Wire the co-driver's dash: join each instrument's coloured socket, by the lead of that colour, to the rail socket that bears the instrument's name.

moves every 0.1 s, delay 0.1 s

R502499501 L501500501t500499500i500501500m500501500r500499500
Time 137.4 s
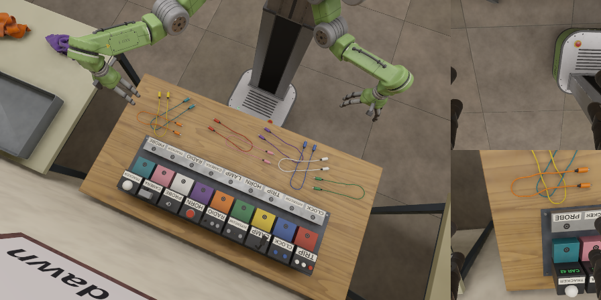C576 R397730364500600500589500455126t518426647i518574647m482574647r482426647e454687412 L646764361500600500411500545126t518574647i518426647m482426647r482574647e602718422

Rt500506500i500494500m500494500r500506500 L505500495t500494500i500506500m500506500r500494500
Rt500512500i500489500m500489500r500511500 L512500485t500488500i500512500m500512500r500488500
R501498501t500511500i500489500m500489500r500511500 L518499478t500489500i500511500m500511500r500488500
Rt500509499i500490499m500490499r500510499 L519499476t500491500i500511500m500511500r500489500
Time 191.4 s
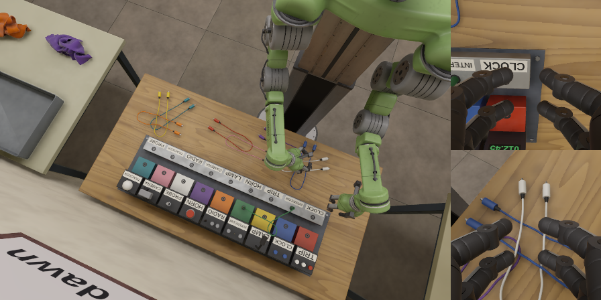C576 R590784308566574512518500402024t518480646i518520647m482520647r482480647e548730377 L615771255496600494592501460024t518520647i518480647m482480647r482520647e635731330

R544510513501499488500 L515498497505500497500
R539511511501500488500 L507499499
R532513509501500489500
R523516506502499489500
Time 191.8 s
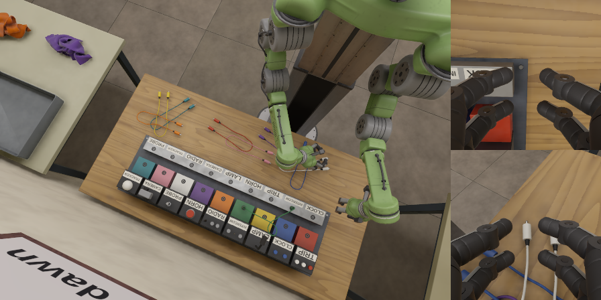C576 R608788313577562515519501402024t518480646i518520647m482520647r482480647e549733378 L622770253500600501592501460024t518520647i518480647m482480647r482520647e636728326

R515519504502499489500 L499499501
R508518501501500490500
R503513500500500493500
R501506501
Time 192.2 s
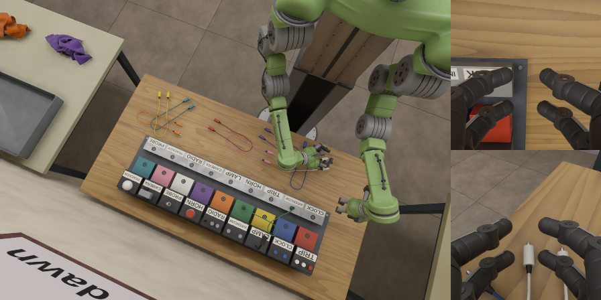C576 R616795314585550518520501402024t518480646i518520647m482520647r482480647e550737374 L622770253500600501592500460024t518520647i518480647m482480647r482520647e636728326

R500501501500500499500
hold
hold
R500507501i500498499m500498499r500502499
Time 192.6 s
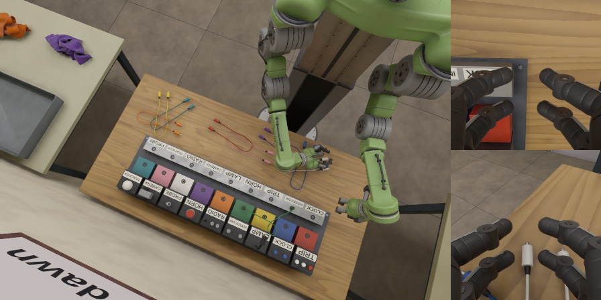C576 R616796314586547518520500402024t518480646i518520647m482520647r482480647e550738373 L622770253500600501592500460024t518520647i518480647m482480647r482520647e636728326

R499514501t500507498i500489496m500489496r500511496
R499516501t500502500i500497500m500497500r500503500
R499514501t500504498i500494498m500494498r500506498
R500512501500501501500t500512496i500484494m500484494r500516494
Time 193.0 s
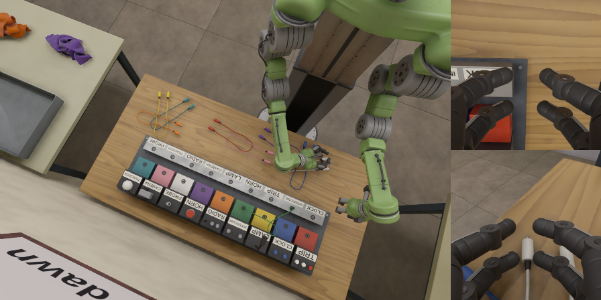C576 R616801314587547518520500402014t518484645i518514645m482514645r482486645e550739372 L622770253500600501592500460024t518520647i518480647m482480647r482520647e636728326

R500509501t500501500i500499500m500499500r500501500
R500505501t500505499i500493498m500493498r500507498
Rt500493503i500511504m500511504r500490504
Rm500511504r500489504
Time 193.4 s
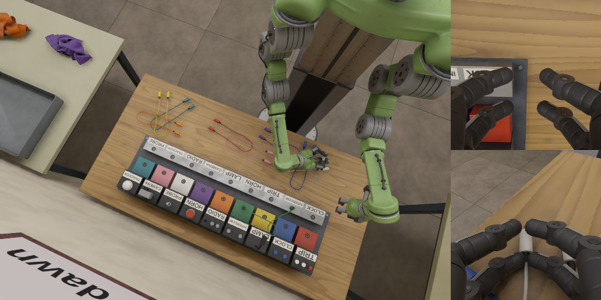C576 R616804314586547517519500402003t518489644i518508643m482509644r482491644e550739371 L622770254500600501592500460024t518520647i518480647m482480647r482520647e636728326

Rt500498502i500504503m500507503r500492503
Rt500503501i500498501m500503501r500498501
Rm500501500
Rt500505500i500495500
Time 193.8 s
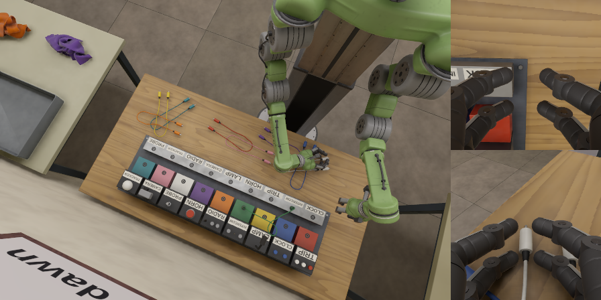C576 R616804314586547517519500402010t518486646i518513646m482515646r482484646e550740371 L622770253500600501592500460024t518520647i518480647m482480647r482520647e636728326

Rt500505500i500496500
Rt500505500i500496500
Rt500505500i500495500
Rt500503499i500496499m500497499r500504499
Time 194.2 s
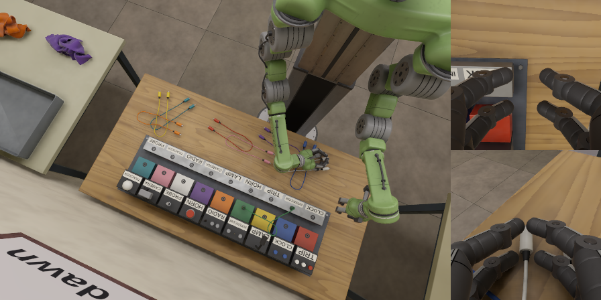C576 R616804314586547517519500402000t518492647i518508646m482516646r482485646e550740371 L622770253500600501592500460024t518520647i518480647m482480647r482520647e636728326

Rt500511494i500484492m500483494r500517493
Rt500514493i500480489m500479492r500522491
Rt500506497i500490496m500493498r500507498
Rt500514493i500479489m500483492r500517492
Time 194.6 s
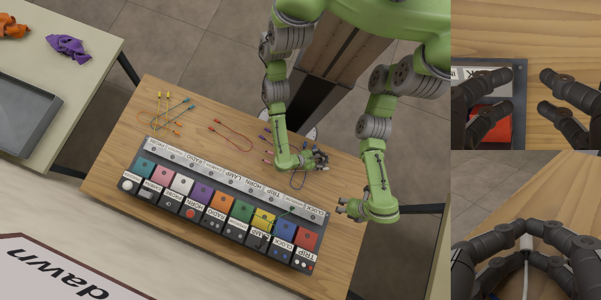C576 R616805314586548517519500402000t518495646i518506646m482510645r482491645e550740371 L622770253500600501592500460024t518520647i518480647m482480647r482520647e636728326

Rt500523486i500467478m500470482r500530482
Rt500526484i500464474m500467479r500533479
Ri500464474r500533478
R500499501
R500492501
R500484501t500525484
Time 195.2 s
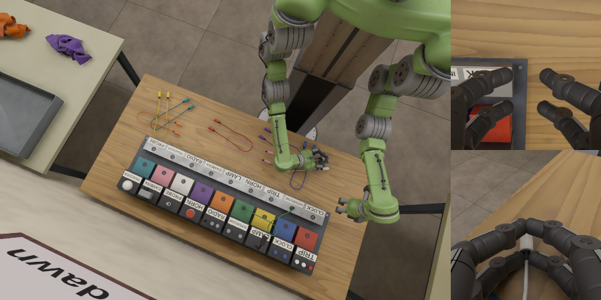C576 R616804314586548517519501402000t518496646i518505646m482510645r482491645e550740371 L622770253500600501592500460024t518520647i518480647m482480647r482520647e636728326

R502479501498500505500
R503478502498500511500
R504476502497500516500
R504476502497499517500
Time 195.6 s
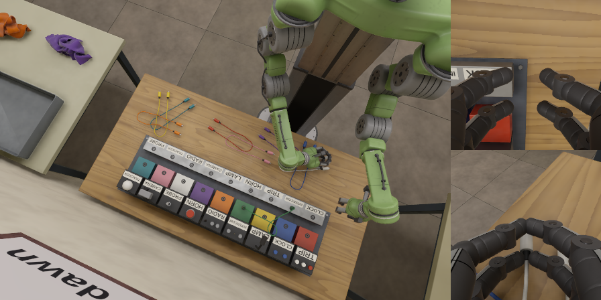C576 R617796314581557516519500402000t518496646i518505646m482510645r482491645e550737375 L622770253500600501592500460024t518520647i518480647m482480647r482520647e636728326

R504477501497499516500
R503479501497500514500
R501486501498500508500
R500494501499500503500
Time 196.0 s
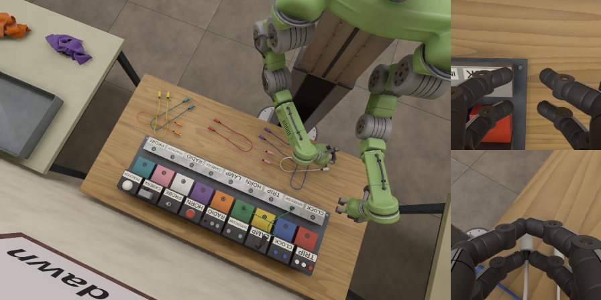C576 R618788314567573513519500402000t518496646i518505646m482510645r482491645e550732378 L622770253500600501592500460024t518520647i518480647m482480647r482520647e635728326

R500499501
hold
hold
hold
R492488497500504499500
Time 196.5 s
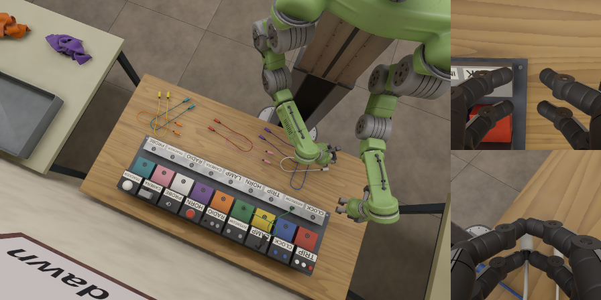C576 R618787314566574513519500402000t518496646i518505646m482510645r482491645e550731378 L622770253500600501592500460024t518520647i518480647m482480647r482520647e636728326

R483475493500508498500
R476465490500512498500
R473461488500513498500
R471458487500514497500
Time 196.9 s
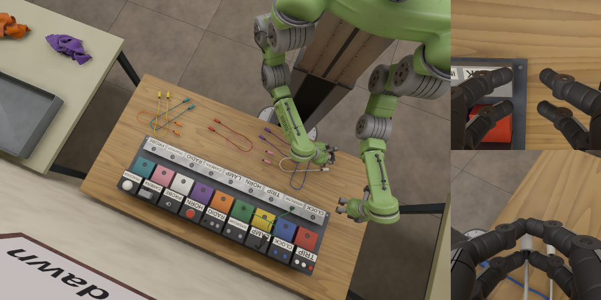C576 R612779311568573506509500400000t518496646i518505646m482510645r482491645e548729382 L622770253500600501592500460024t518520647i518480647m482480647r482520647e636728326

R470456487500515497500e499492511
R470456487500515497500m500467478e500496509
R471456487500515497500e501499505
R472455487500514497500e502500502
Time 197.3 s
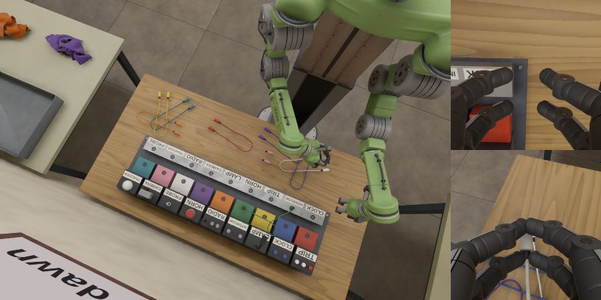C576 R600761305571570491488500401000t518496646i518505646m482510645r482491645e548725387 L622770253500600501592500460024t518520647i518480647m482480647r482520647e636728326

R473454487500514497500
R474454488499515498500
R476453490499515498500
R477452491499515498500
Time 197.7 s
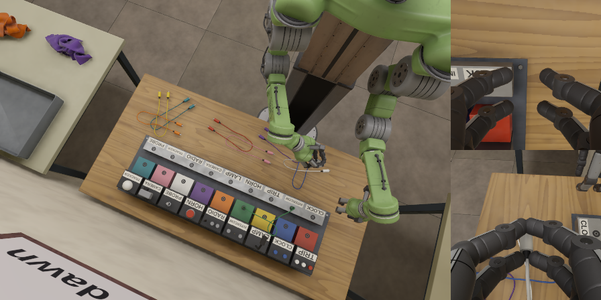C576 R588743299570567476468500405000t518496646i518505646m482510645r482491645e548723388 L622770253500600501592500460024t518520647i518480647m482480647r482520647e635729326

R478451491499515498500
R480450491499515498500
R482450492499514498500
R483449493499514499500
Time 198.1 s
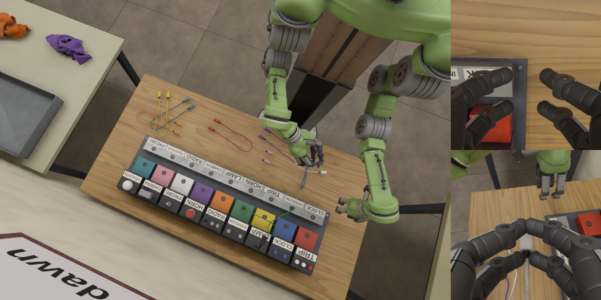C576 R579723295565564461448500414000t518496646i518505646m482510645r482491645e549719386 L622770254500600501592500460024t518520647i518480647m482480647r482520647e635729326

R484449494499514499500
R486451495499514499500
R488455495499513499500
R489461496499511499500
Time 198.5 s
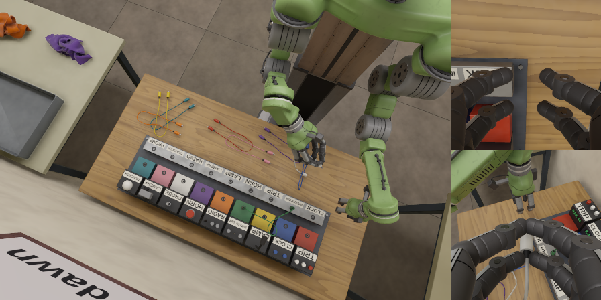C576 R572702291557563447432500426000t518496646i518505646m482510645r482491645e547718376 L622770253500600501592500460024t518520647i518480647m482480647r482520647e635729326

R491466497500509499500
R492472498500508500500
R494478498499506500500
R497488500499504500500
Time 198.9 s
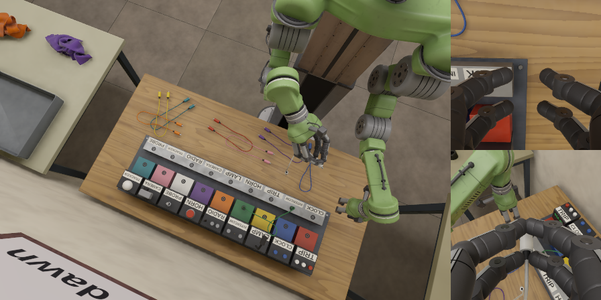C576 R567688289550562439423500436000t518496646i518505646m482510645r482491645e544715365 L622770253500600500592500460024t518520647i518480647m482480647r482520647e635729326

R499495501
hold
hold
hold
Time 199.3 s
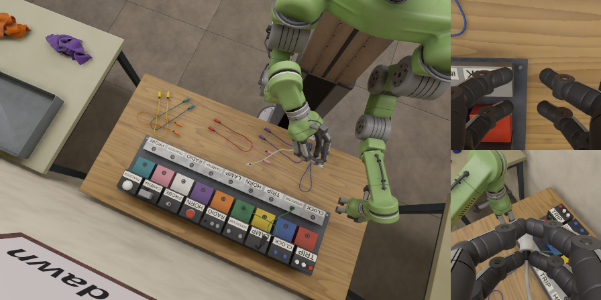C576 R567684288548561437421500439000t518496646i518505646m482510645r482491645e544714362 L622770253500600501592500460024t518520647i518480647m482480647r482520647e636729326

hold
hold
hold
hold
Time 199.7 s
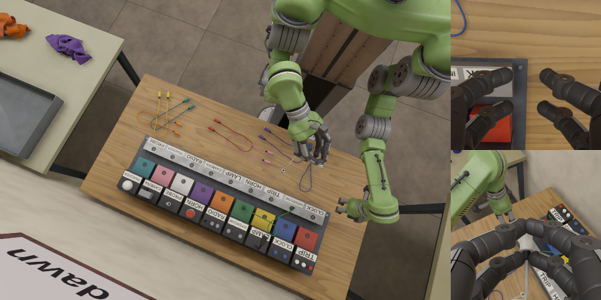C576 R567684288548561437421500439000t518496646i518505646m482510645r482491645e544714362 L622770253500600501592500460024t518520647i518480647m482480647r482520647e636729326

hold
hold
hold
B495496500
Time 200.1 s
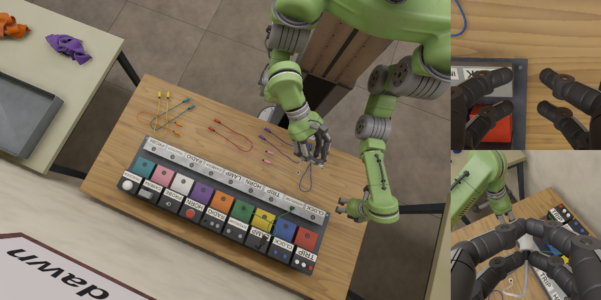C576 R567684288548561437421500439000t518496646i518505646m482510645r482491645e544714362 L622770253500600501592500460024t518520647i518480647m482480647r482520647e635729326

B484489500
B470480500
B459473501
B452468501
